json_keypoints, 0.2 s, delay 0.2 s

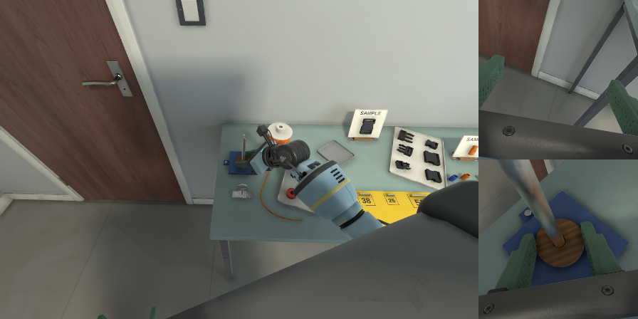R 614 -205 758, 64 42 -64, 55 -84 0, 48. L 289 198 736, 92 -24 -29, -23 -97 9, 110. Base. Head -20 50. Camera 178 -26 1325, 60 -22 -77, -35 -94 0
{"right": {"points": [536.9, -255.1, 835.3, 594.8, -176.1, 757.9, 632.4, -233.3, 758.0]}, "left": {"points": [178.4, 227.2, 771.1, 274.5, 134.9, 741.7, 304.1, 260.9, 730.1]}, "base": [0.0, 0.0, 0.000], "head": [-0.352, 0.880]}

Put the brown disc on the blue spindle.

{"right": {"points": [537.0, -255.1, 835.3, 590.8, -169.9, 757.9, 636.5, -239.6, 757.9]}, "left": {"points": [178.4, 227.2, 771.2, 274.5, 134.9, 741.8, 304.1, 260.9, 730.2]}}
